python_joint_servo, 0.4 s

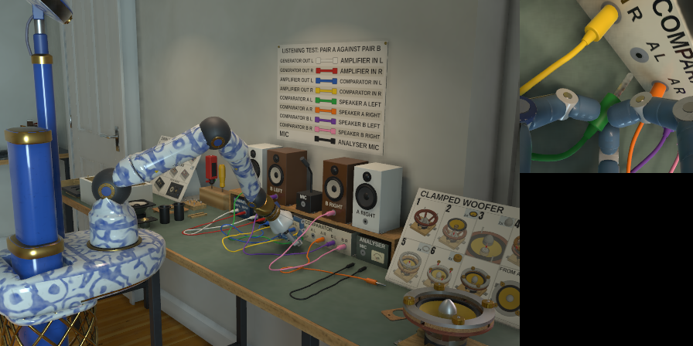R joints 41 57 36 102 37 -25 -2, 688 -142 30, 70 -13 -70, 19 -92 35, 10, tips 0 -14 133, 8 5 129, -11 9 133. Torso joints 528. Base. Camera -592 -1452 642, 63 75 -20, 77 -64 0
arm.servo_j([0.714, 1.001, 0.631, 1.781, 0.649, -0.432, -0.035])
arm.gripper.move(0.010)
arm.move_thumb(0.000, -0.014, 0.133)
arm.move_index(0.008, 0.005, 0.129)
arm.move_middle(-0.011, 0.009, 0.133)
torso.move(0.528)
base.move(0.000, 0.000, 0.000)

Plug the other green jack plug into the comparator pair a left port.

arm.servo_j([0.701, 1.031, 0.616, 1.710, 0.631, -0.364, -0.061])
arm.gripper.move(0.000)
arm.move_thumb(0.000, -0.009, 0.129)
arm.move_index(0.010, 0.006, 0.131)
arm.move_middle(-0.007, 0.002, 0.129)
